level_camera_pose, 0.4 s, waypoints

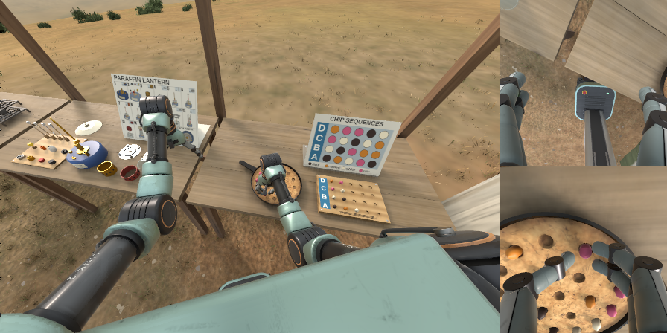R 79 742 409, 0 100 0, -98 0 18, 19, tips 0 -19 145, 12 17 147, -12 17 147. L -282 526 447, 0 100 0, 97 0 24, 126, tips 0 75 145, 12 -74 147, -12 -74 147. Base. Camera 793, 0 79 61, 100 0 0
R520686352500600500402500518019t500500500i500500500m500500500 L430632362500600500597500524126t500500500i500500500m500500500 B500500500

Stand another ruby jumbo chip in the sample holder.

R520689352500600500402500518019
